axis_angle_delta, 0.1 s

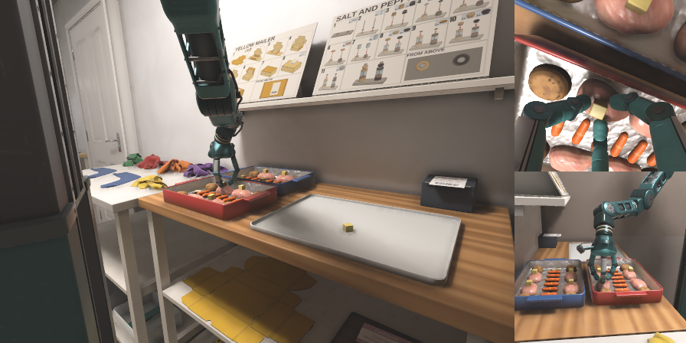R 311 526 48, 0 0 -100, 24 -97 0, 27, tips 0 -22 152, 19 11 153, -19 11 153. Base. Camera -15 -389 270, 45 87 -19, 88 -46 -5

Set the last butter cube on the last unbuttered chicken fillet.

position: 0.0 0.0 0.7; gripper: 2.8; thumb: 0.0 -0.1 0.0; index: 0.0 0.0 0.0; middle: 0.0 0.0 0.0
base: 0.0 0.0 0.0
